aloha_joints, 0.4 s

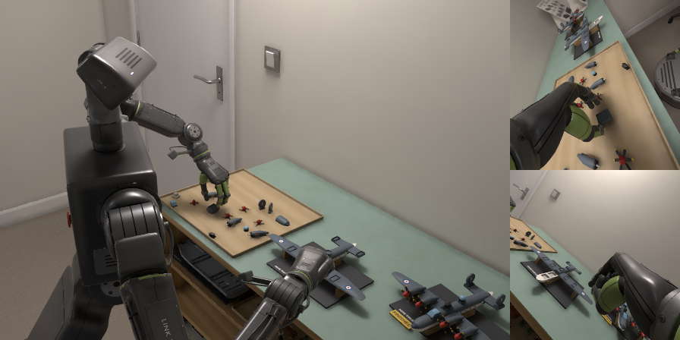R joints 3 51 -19 125 65 -25 -14, 440 -134 159, 45 47 -76, 55 53 65, 0, tips 21 44 80, 18 47 124, 6 44 74, -10 40 66, -22 38 59. L joints 76 93 -105 95 130 -44 -78, 348 451 48, 0 1 -100, -58 81 1, 39, tips 15 -20 124, 24 -73 125, 6 -74 125, -10 -40 66, -22 -39 59. Torso joints 458. Base. Camera -28 -1123 969, 28 85 -45, 95 -31 1
[1.320, 1.615, -1.837, 1.660, 2.268, -0.766, -1.368, 0.40, 0.015, -0.020, 0.124, 0.024, -0.073, 0.125, 0.006, -0.074, 0.125, -0.010, -0.040, 0.066, -0.022, -0.039, 0.059, 0.060, 0.897, -0.335, 2.186, 1.130, -0.430, -0.236, 0.00, 0.021, 0.044, 0.080, 0.018, 0.047, 0.124, 0.006, 0.044, 0.074, -0.010, 0.040, 0.066, -0.022, 0.038, 0.059, 0.458, 0.000, 0.000, 0.000]

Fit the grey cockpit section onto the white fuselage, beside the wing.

[1.297, 1.591, -1.859, 1.628, 2.325, -0.748, -1.435, 0.40, 0.015, -0.019, 0.124, 0.024, -0.073, 0.125, 0.006, -0.074, 0.125, -0.010, -0.040, 0.066, -0.021, -0.040, 0.059, 0.060, 0.897, -0.335, 2.186, 1.130, -0.430, -0.236, 0.00, 0.021, 0.044, 0.080, 0.018, 0.048, 0.125, 0.006, 0.044, 0.075, -0.010, 0.040, 0.066, -0.022, 0.038, 0.059, 0.458, 0.000, 0.000, 0.000]
